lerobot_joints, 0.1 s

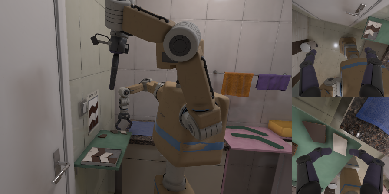R joints 110 88 -124 109 -76 -4 -82, 249 -521 26, 0 1 -100, -98 -22 0, 41, tips 0 -29 130, 0 29 130. L joints 160 13 -146 66 78 116 13, 333 195 513, 15 0 -99, 0 -100 0, 126, tips 0 75 146, 0 -74 147. Torso joints 679. Base. Camera 329 816 604, -18 -96 -22, -98 17 4
{"right_j1.pos": 109.9, "right_j2.pos": 87.6, "right_j3.pos": -124.0, "right_j4.pos": 109.2, "right_j5.pos": -76.0, "right_j6.pos": -3.7, "right_j7.pos": -81.8, "right_grip.pos": 33, "right_thumb_x.pos": 0.0, "right_thumb_y.pos": -29.1, "right_thumb_z.pos": 130.0, "right_index_x.pos": 0.0, "right_index_y.pos": 28.6, "right_index_z.pos": 130.4, "left_j1.pos": 160.3, "left_j2.pos": 12.7, "left_j3.pos": -146.3, "left_j4.pos": 65.8, "left_j5.pos": 78.2, "left_j6.pos": 115.6, "left_j7.pos": 13.2, "left_grip.pos": 100, "left_thumb_x.pos": 0.0, "left_thumb_y.pos": 74.6, "left_thumb_z.pos": 146.0, "left_index_x.pos": 0.0, "left_index_y.pos": -74.1, "left_index_z.pos": 146.5, "t1.pos": 679.3, "forward.pos": 0.0, "left.pos": 0.0, "turn_left.pos": 0.0}

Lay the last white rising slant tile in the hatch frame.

{"right_j1.pos": 109.6, "right_j2.pos": 87.7, "right_j3.pos": -124.1, "right_j4.pos": 109.1, "right_j5.pos": -75.7, "right_j6.pos": -4.2, "right_j7.pos": -81.9, "right_grip.pos": 33, "right_thumb_x.pos": 0.0, "right_thumb_y.pos": -29.3, "right_thumb_z.pos": 130.3, "right_index_x.pos": 0.0, "right_index_y.pos": 29.1, "right_index_z.pos": 130.3, "left_j1.pos": 160.4, "left_j2.pos": 12.6, "left_j3.pos": -146.3, "left_j4.pos": 65.9, "left_j5.pos": 78.2, "left_j6.pos": 115.5, "left_j7.pos": 13.2, "left_grip.pos": 100, "left_thumb_x.pos": 0.0, "left_thumb_y.pos": 74.6, "left_thumb_z.pos": 146.0, "left_index_x.pos": 0.0, "left_index_y.pos": -74.1, "left_index_z.pos": 146.5, "t1.pos": 679.4, "forward.pos": 0.0, "left.pos": 0.0, "turn_left.pos": 0.0}
